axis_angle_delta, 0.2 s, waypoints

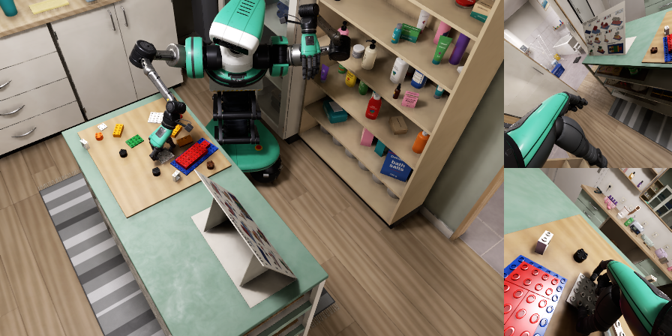R 645 -317 21, 0 0 -100, 64 -77 0, 35, tips 15 13 112, 15 82 112, 6 43 70, -10 41 62, -21 40 56. L 424 279 279, 1 0 -100, -100 0 -1, 96, tips 15 12 123, 21 -106 124, 4 -106 125, -13 -107 122, -28 -104 102. Base. Camera 1857 -52 1412, -63 5 -78, 7 100 1

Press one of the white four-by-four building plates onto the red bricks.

right position: 0.0 0.0 0.6; rotation: -0.15 -0.66 -0.74 0.5; gripper: 2.0; thumb: 0.0 1.0 -0.2; index: 0.1 -1.1 -0.2; middle: 0.0 0.0 -0.2; ring: 0.0 0.0 -0.1; little: 0.0 0.0 -0.1
left position: 0.0 0.0 0.0; rotation: 0.48 0.88 -0.02 0.1; thumb: 0.0 0.0 0.0
base: 0.0 0.0 0.0
